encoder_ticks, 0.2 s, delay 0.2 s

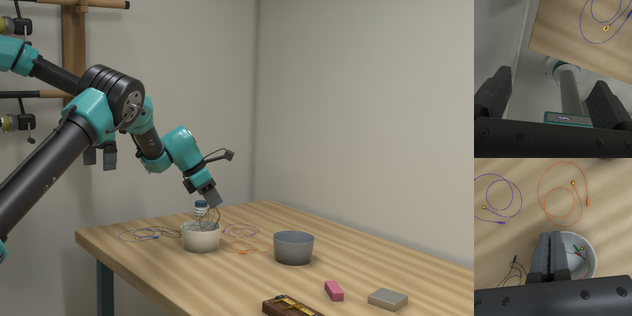R joints -23 53 83 -63 52 96, 788 -45 130, 44 -30 -85, -55 -83 1, 1. L joints -8 28 94 -22 63 19, 629 278 206, 0 0 -100, 0 -100 0, 94. Camera -269 -1138 521, 71 68 -17, 69 -72 3
1787,2651,2987,1333,2637,3138,1,1957,2367,3118,1793,2761,2267,94

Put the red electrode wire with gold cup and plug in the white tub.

1788,2671,3022,1232,2690,3347,3,1957,2367,3118,1792,2761,2267,94
